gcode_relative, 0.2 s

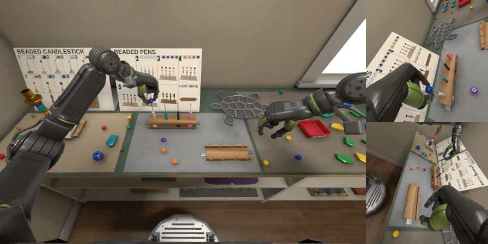R 380 -279 170, -2 1 -100, 34 94 0, 12, tips 15 28 124, 15 66 126, 6 44 74, -10 40 66, -21 39 59. L 553 130 163, 0 0 -100, -64 77 0, 8, tips 15 -30 124, 15 -62 125, 6 -45 64, -10 -41 58, -22 -41 52. Base. Head 0 50. Camera 100 -1 566, 64 0 -77, 0 -100 0

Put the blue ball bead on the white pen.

T1 G91 G1 X0.0 Y0.0 Z0.0 A0.0 B0.0 C0.0 S11.9
T2 G91 G1 X-1.0 Y1.0 Z-0.1 A0.0 B0.0 C0.0 S0.0
